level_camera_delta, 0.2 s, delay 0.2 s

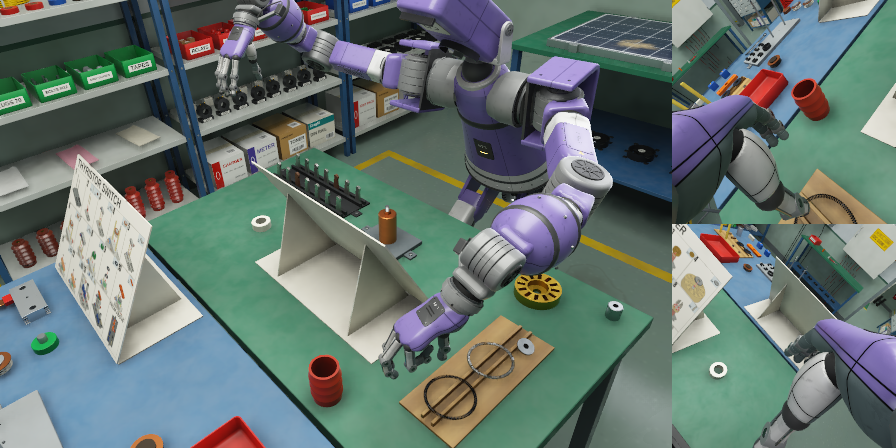R -266 457 1284, 0 100 0, -50 0 -87, 96, tips 15 -12 123, 21 106 124, 4 106 125, -13 107 122. L 84 679 557, 0 100 0, 96 0 27, 72, tips 15 -3 125, 24 -90 125, 6 -90 125, -10 -40 66. Base. Camera 794, -4 58 81, 100 7 0

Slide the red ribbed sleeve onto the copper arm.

R500500501500500500500 L499499501500500500501t500501500i500500500m500500500r500501500 B585554462
